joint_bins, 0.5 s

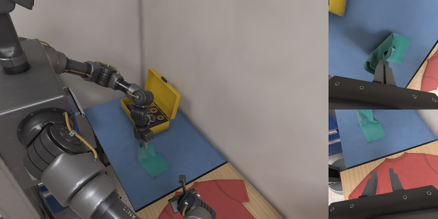R joints 40 61 -77 104 -32 -4 30, 435 -277 156, 24 57 -79, 97 -17 17, 30. L joints 54 15 -83 84 -73 -31 158, 456 67 116, 3 -14 -99, 15 -98 14, 2. Torso joints 932. Base. Camera 88 -672 1072, 41 64 -65, 85 -52 3

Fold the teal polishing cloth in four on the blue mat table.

128 128 128 129 128 128 129 70 109 128 140 141 140 106 155 0 127 128 128 128
